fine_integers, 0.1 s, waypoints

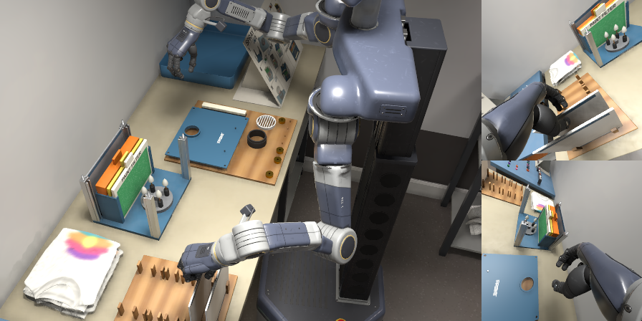R 533 -183 1083, 0 0 -100, 66 75 0, 27, tips 15 25 125, 24 67 125, 6 68 125, -10 40 66, -22 39 60. L 360 473 986, 5 -1 -100, -99 11 -5, 20, tips 15 -30 124, 24 -64 125, 6 -65 125, -10 -40 66, -21 -39 59. Base. Camera 174 1111 2055, 10 -69 -72, -99 -14 0
53299,-18318,108297,-11158,-29347,7,2709,1524,2531,12456,2412,6700,12499,625,6781,12548,-977,4021,6605,-2154,3881,5956,36047,47347,98589,-20716,23159,-636,1985,1469,-2960,12415,2402,-6431,12526,632,-6461,12534,-978,-4023,6617,-2136,-3935,5909,0,0,0

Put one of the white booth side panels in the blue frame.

53278,-18300,108317,-11261,-29345,-88,2722,1537,2484,12456,2411,6705,12497,623,6786,12545,-983,4116,6548,-2143,3902,5961,36044,47363,98606,-20720,23153,-558,1763,1476,-3209,12414,2401,-6184,12525,630,-6208,12536,-980,-4026,6633,-2108,-3951,5877,-4,11,-6
